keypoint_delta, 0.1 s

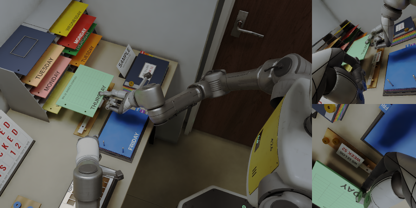R -134 982 711, -95 4 30, 3 100 -1, 0, tips 18 44 133, 18 57 135, 7 48 68, -11 46 60. L -135 968 459, -5 96 26, 20 27 -94, 0, tips 25 -68 95, 24 -59 110, 6 -43 69, -11 -41 63. Base. Camera 1128, 6 82 57, 100 -8 0

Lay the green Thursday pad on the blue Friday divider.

R546507472500497502500497502t505539477i509459473m500500500r500499500 L500500500t499502509i499508465m500500500r500500500 B500500500
